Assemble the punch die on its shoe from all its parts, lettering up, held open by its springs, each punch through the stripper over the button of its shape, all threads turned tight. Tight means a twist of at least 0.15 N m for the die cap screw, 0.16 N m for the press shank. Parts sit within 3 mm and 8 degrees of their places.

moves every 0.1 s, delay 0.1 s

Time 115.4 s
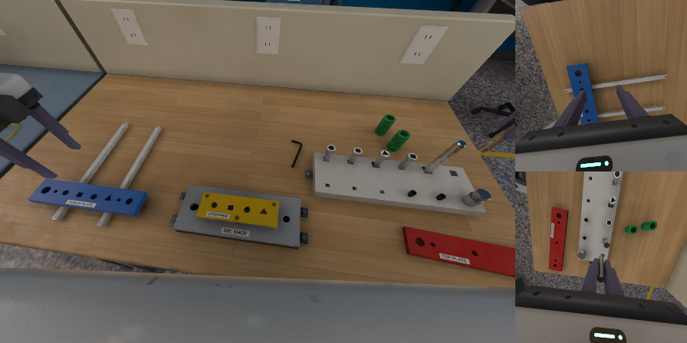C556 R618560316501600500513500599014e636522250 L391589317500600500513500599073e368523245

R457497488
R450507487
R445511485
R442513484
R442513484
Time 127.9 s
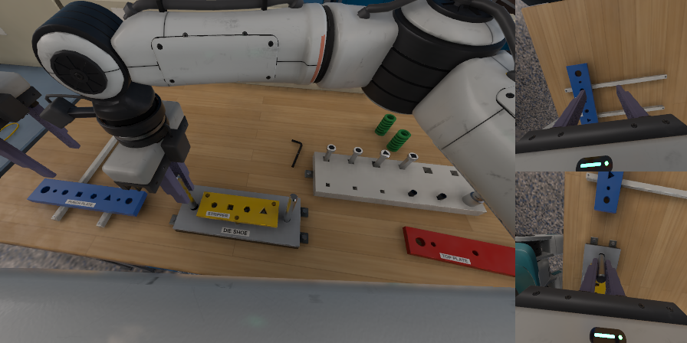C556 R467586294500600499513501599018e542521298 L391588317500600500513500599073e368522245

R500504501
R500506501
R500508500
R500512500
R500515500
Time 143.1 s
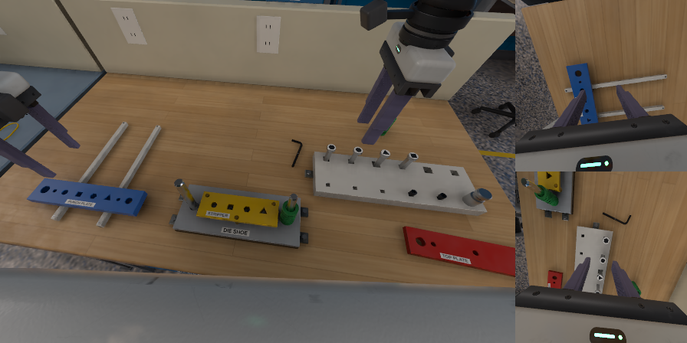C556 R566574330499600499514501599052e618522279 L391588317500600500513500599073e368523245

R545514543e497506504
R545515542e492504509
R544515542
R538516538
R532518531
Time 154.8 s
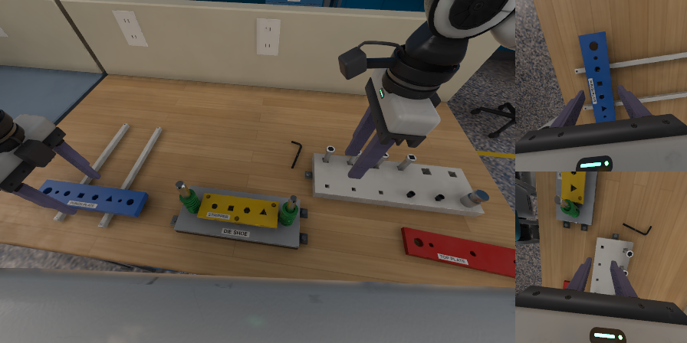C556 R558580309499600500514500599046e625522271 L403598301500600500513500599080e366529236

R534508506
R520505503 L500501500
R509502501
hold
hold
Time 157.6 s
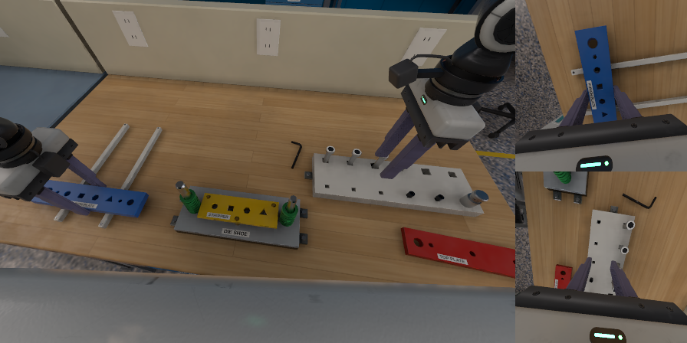C556 R571584311500600500514500599046e629524265 L404606300500600500513500599058e366530236

L503484500
L513471500
L523460498
L532455497
L539455496
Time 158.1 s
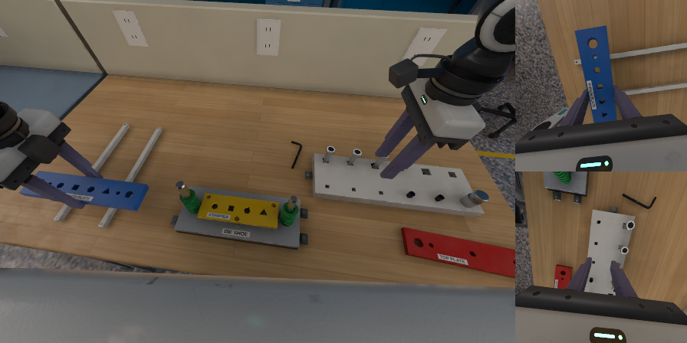C556 R571584311500600500514500599046e630524265 L413590299500600500513500599058e367526241

L543458495
L546461495
L551468495
L555476494
L558485494
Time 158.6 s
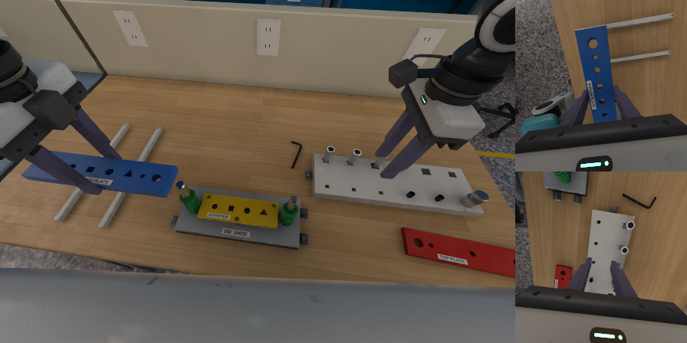C556 R571584311500600500514500599046e629524265 L439571297499600500513500599058e375510259

L560491494e534470540
L561495493e540470538
L561495493e545473536
L561495494e550477534
L560496494e552480529
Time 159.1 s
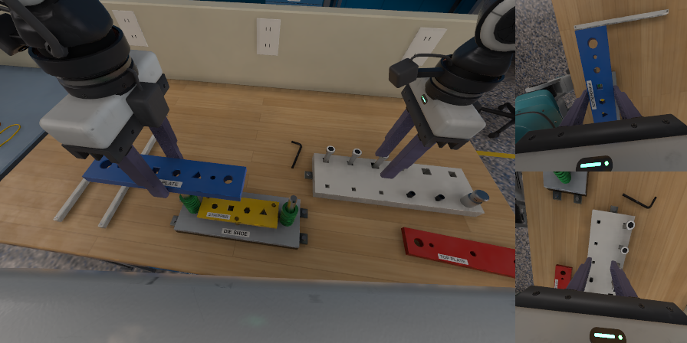C556 R571583311500600500514500599046e629524265 L468568293498600500513500599058e393497277

L556497495e550484523
R500500500 L548499495e544489517
L531507497500500498500e529497512
L516514500e514503508
L505514501
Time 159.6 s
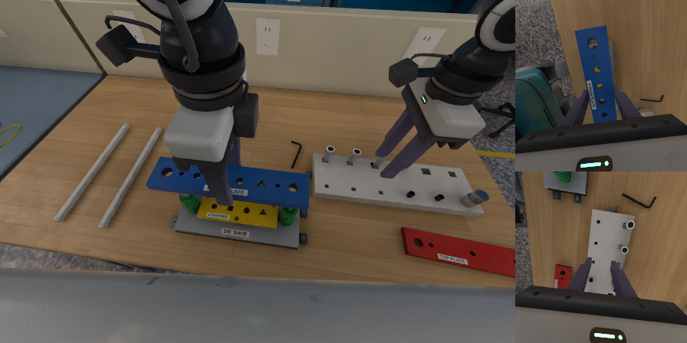C556 R571584311500600500514500599046e629524265 L492572291500600500513500599058e419490290

L502509501
hold
L500499500
hold
hold
L500500500
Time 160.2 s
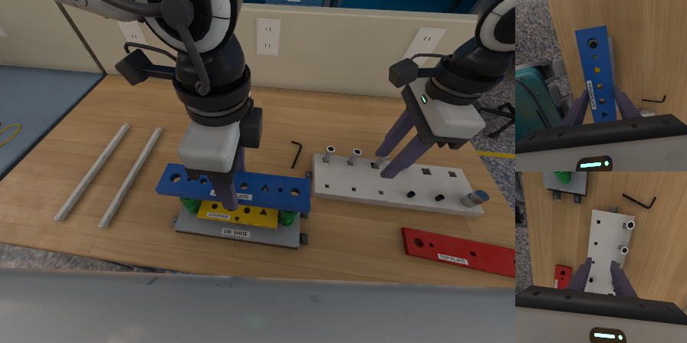C556 R571584311500600500514500599046e629524265 L493574291500600500513500599058e419491291

L500503500
L500505499
L500506500
L501511500
L501516500
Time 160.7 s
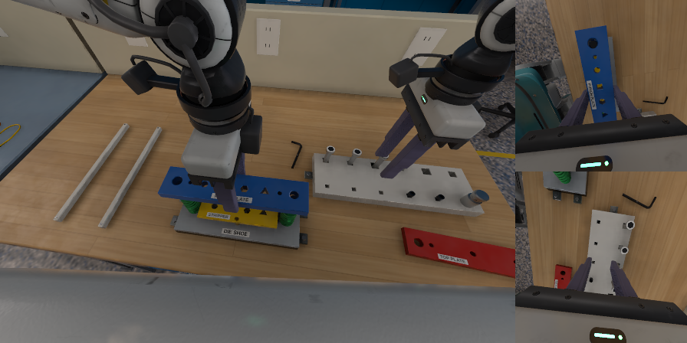C556 R571584311500600500514500599046e629524265 L493579291500600500513500599058e420493292

L500519500
L500517500
L500513499
L500508499
L500503500
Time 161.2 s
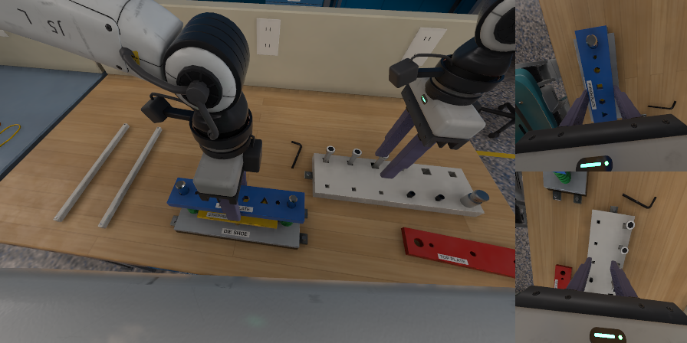C556 R571584311500600500514500599046e629524265 L493588291500600500513500599058e422497295

hold
hold
L500501500500500500515
hold
hold
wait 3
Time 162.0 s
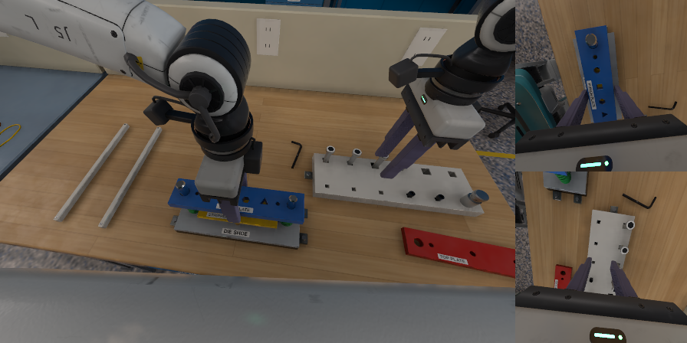C556 R571584311500600500514500599046e629524265 L493588291500600500513500599073e422497295

hold
hold
R495499504500500500492 L500493500
R489499509 L499485500e497491494
R479500517 L494477502e490488490
R471501524 L487472503
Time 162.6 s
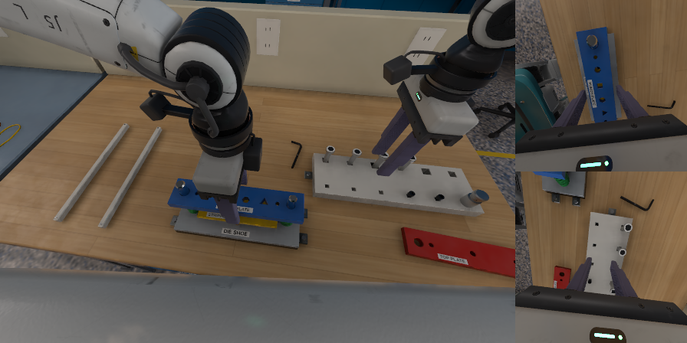C556 R567583314500600500514500599046e625524271 L492584291500600500513500599073e420494292

R464503529 L471477507
R462506530e467497533 L456484511
R470512524 L447488514
R481518516 L444491514
R491518508 L444496515e454516468
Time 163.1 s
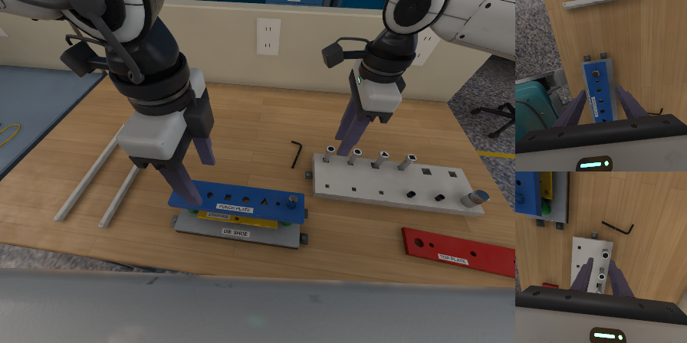C556 R551586327501600499514501599038e612523284 L475574296501600500513500599073e401495283

R498515502 L443502515e459519467
R500508500 L443508515e463523468
L443512515e469525469
L443514515e473525469
L443515515e478524470
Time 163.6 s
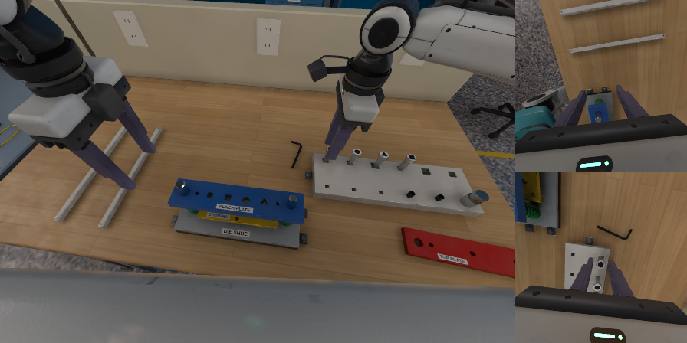C556 R549593329500600500514500599038e610526286 L440576304501600500513500599073e376511261

R500500500 L443516515e483522473
L443516515e487520476
L444515516e490517479
L444515515e493514483
L448514514e495510487
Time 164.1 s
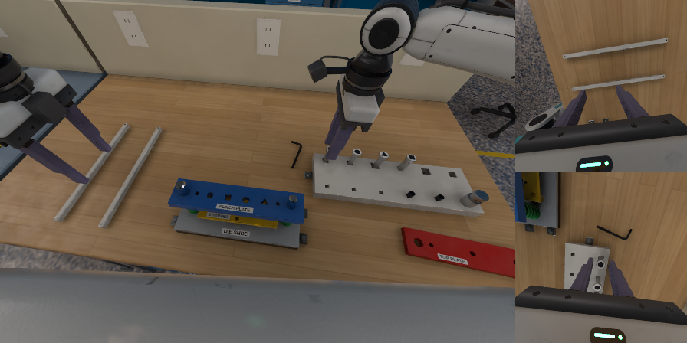C556 R549593329500600500514500599038e610526286 L410585312501600500513500599073e369521248

L454512513
L467509510
L480506506
L491502503
hold
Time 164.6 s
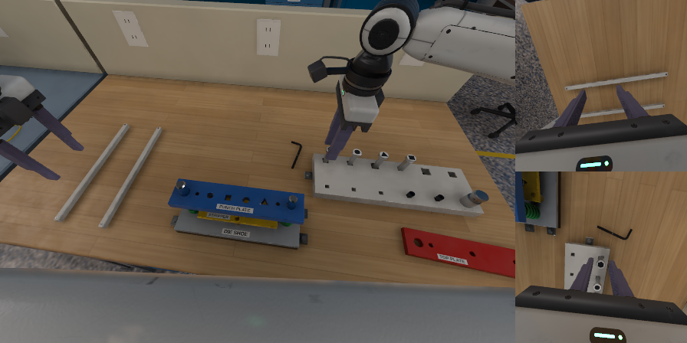C556 R549593329500600500514500599038e610526286 L391590316501600499513500599073e368524245

L499500501
hold
R500500500500500500462
hold
R500500499
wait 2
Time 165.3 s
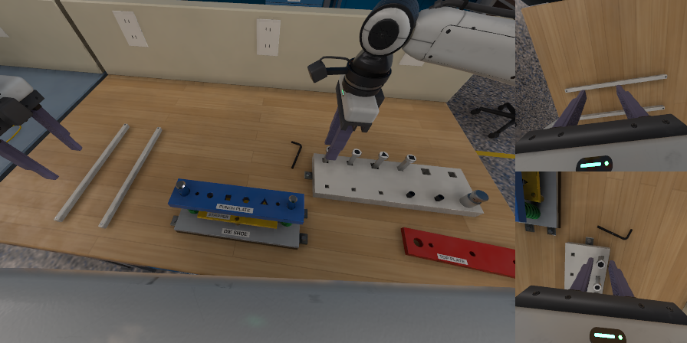C556 R549593329500600500514500599023e610526286 L391590317500600500513500599073e368524245

hold
hold
hold
R500489500
R499478499
R494471496
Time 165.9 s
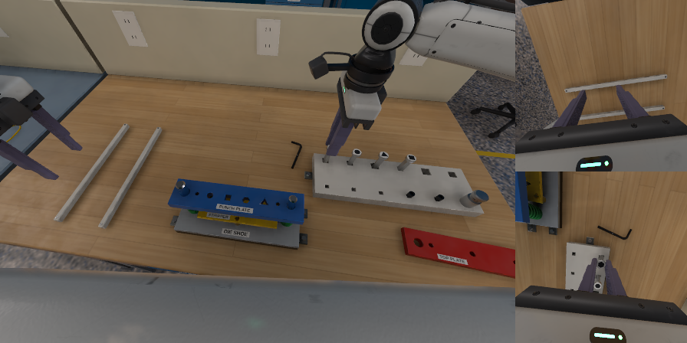C556 R548588329500600500514500599021e610524286 L391590317500600500513500599073e368524245

R487469490
R474472481
R463476472
R457478468e478483511
R456478467e472481512
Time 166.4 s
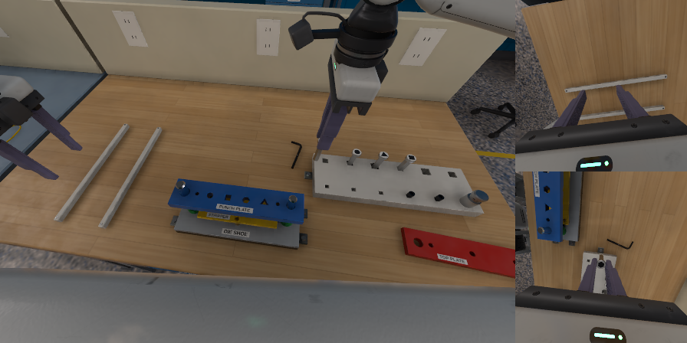C556 R533574317500600500514499599021e602516290 L391590317500600500513500599073e368524245

R456478467e468482512
R456478467e466483511
R455481466e464482509
R455484467
R459488470
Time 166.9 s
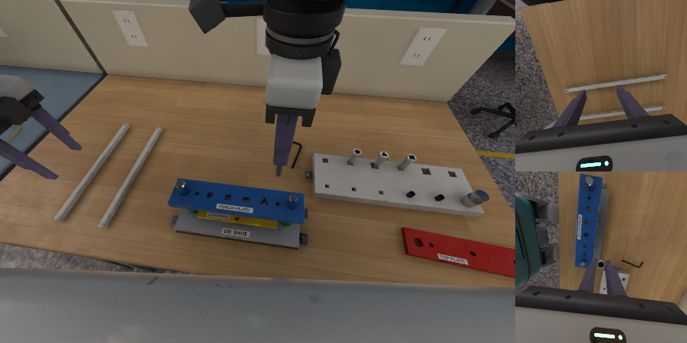C556 R508562298501600500514500599021e582506296 L391590317500600500513500599073e368524245

R466494474
R478506484
R489514492
R497515497
R500510500500499500500
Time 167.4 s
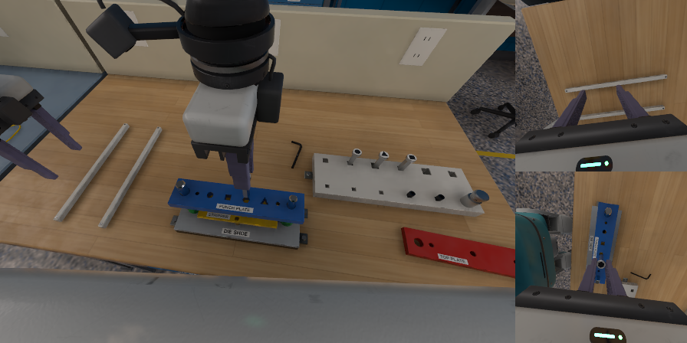C556 R498566290500600500514500599021e572506297 L391590317500600500513500599073e368524245

R501505501
R500501500
hold
hold
R500502501
R500504501
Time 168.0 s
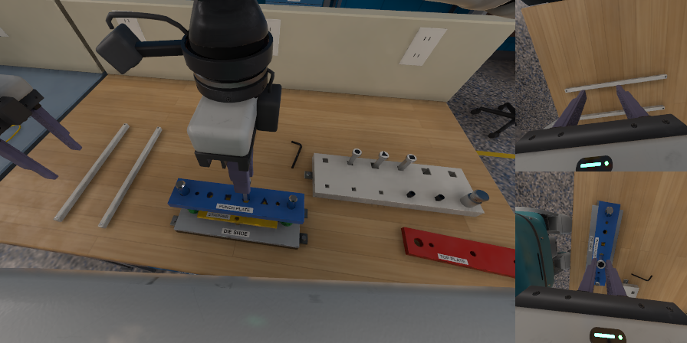C556 R498567290501600500513500599021e572506298 L391590317500600500513500599073e368524245

R500507501
R500510500
R500517500
R500523500
R500525500e501508502
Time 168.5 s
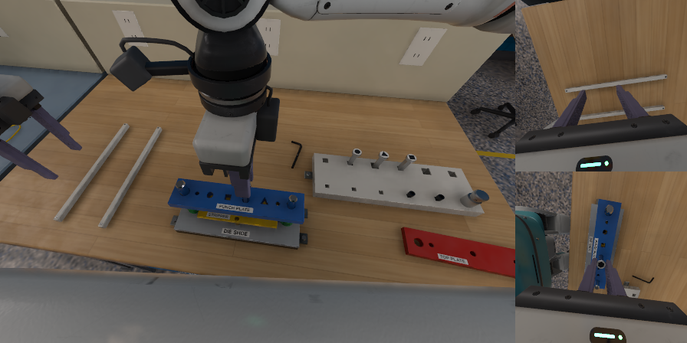C556 R498574291501600500513500599021e572511299 L391590317500600500513500599073e368524245

R500523500e501508502
R500517500
R500512500
R500506500
hold
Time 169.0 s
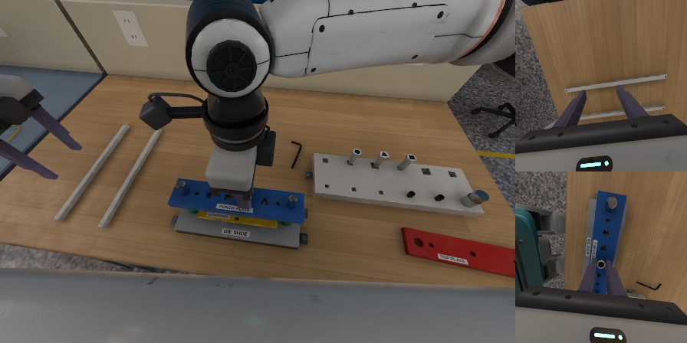C556 R498584291500600500513500599021e572514300 L391590317500600500513500599073e368524245

hold
R500500500500500500511
hold
hold
hold
hold
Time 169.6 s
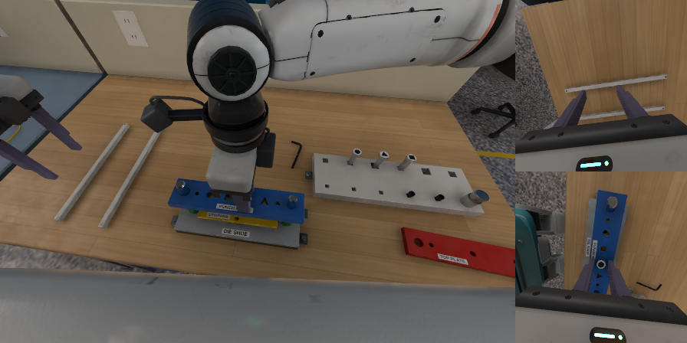C556 R498584291501600500513500599032e572514300 L391590317500600500513500599073e368524245

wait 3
R500493500
R502486501500500500506
R510480506
R521478511
R534481518
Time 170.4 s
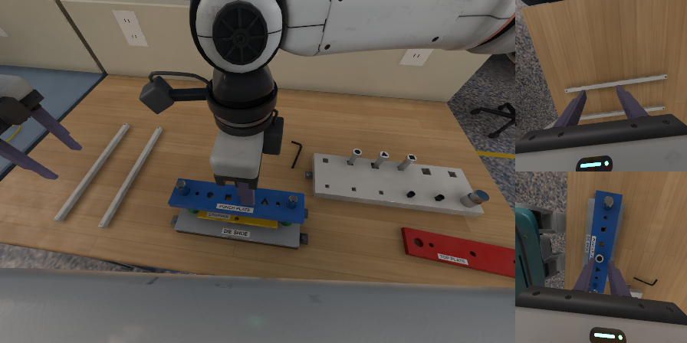C556 R502576293500600500513500599038e577511298 L391590317500600500513500599073e368524245

R545488524
R551497528e548504485
R552505528
R552510527
R552513527
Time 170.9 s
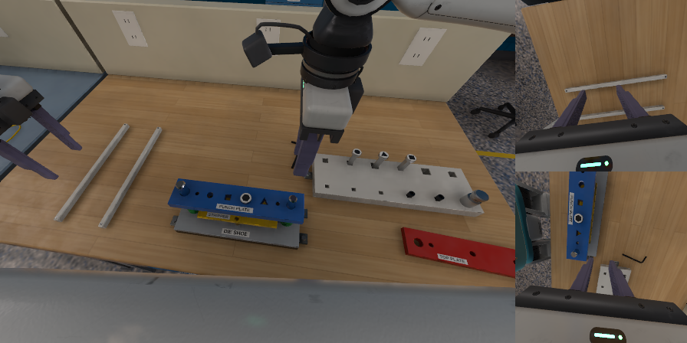C556 R529575308500600500513500599038e602515290 L391590317500600500513500599073e368524245

R551515528
R550516528
R550516527e527509479
R548516526
R539518521
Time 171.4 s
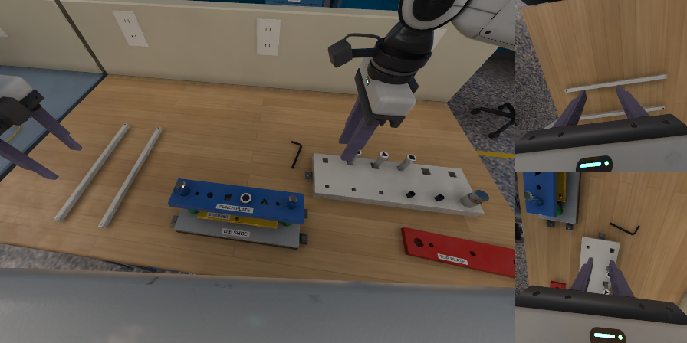C556 R557584323500600499513501599038e618522279 L391590317500600500513500599073e368524245

R526521514
R513520507
R504517502
R500509501
hold
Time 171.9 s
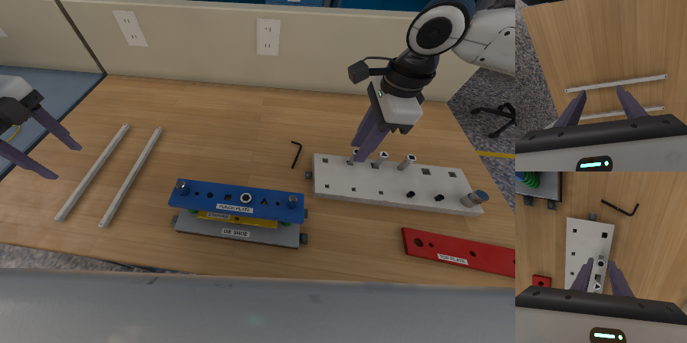C556 R565593327500600500513500599038e620527277 L391590317500600500513500599073e368524245

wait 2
R500500500500500500462
hold
R499500499
hold
R500500500
hold
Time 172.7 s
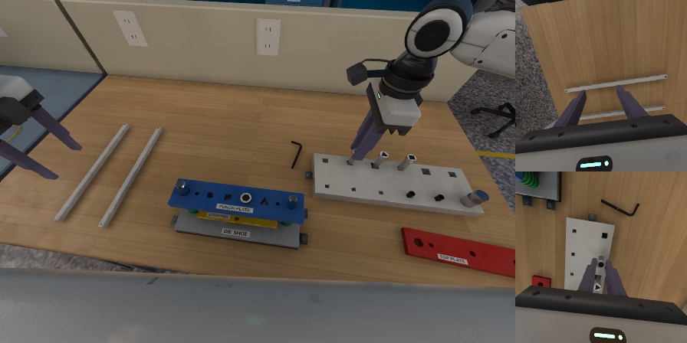C556 R564593327500600500513500599021e620527277 L391590317500600500513500599073e368524245

hold
hold
R500489500
R499478499
R493472497
R484471494e494486505
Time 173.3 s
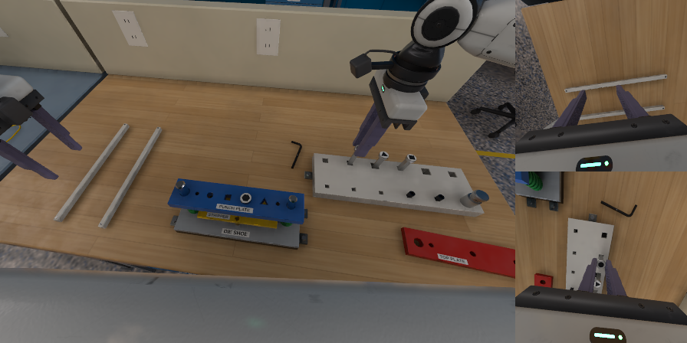C556 R564587326500600500513500599021e620524277 L391590317500600500513500599073e368524245

R469475489e487484511
R457480483e479486517
R450481480e475487519
R448481479e469486521
R448481479e467485520
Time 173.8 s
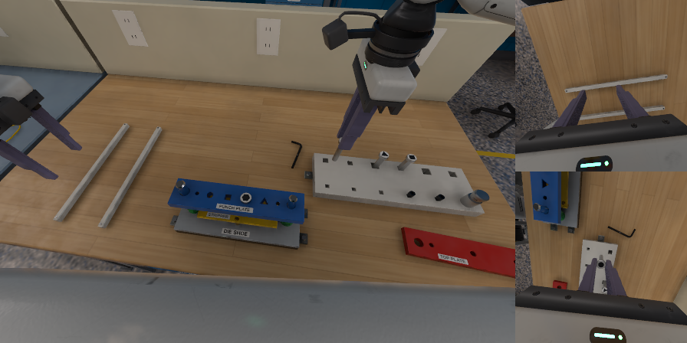C556 R546575319501600500513500599021e611517284 L391590317500600500513500599073e368524245

R447482479e465485518
R447484479e460485517
R447485480e457486515
R446486480e455486512
R446488479e452487509
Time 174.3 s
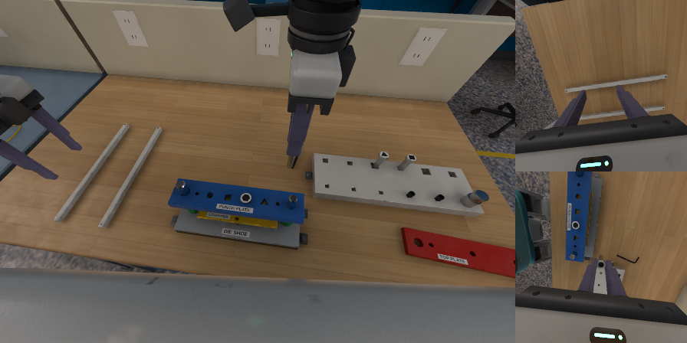C556 R514565307501600500513500599021e584507295 L391590317500600500513500599073e368524245

R446490478e451488506
R446492479e450489502
R451495481
R459500484
R474508489
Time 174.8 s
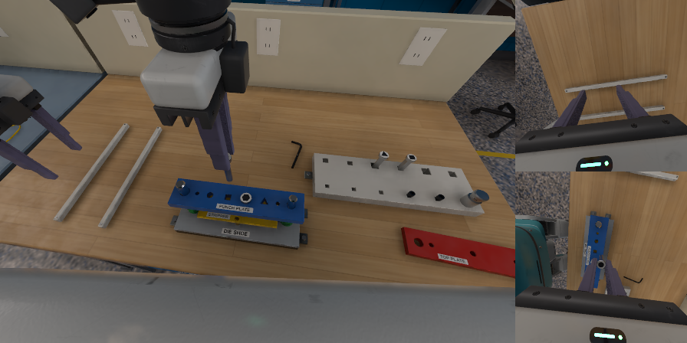C556 R487560296501600500513500599021e561502296 L391590317500600500513500599073e368524245

R487515495
R496515499
R500511500
R500505500
hold
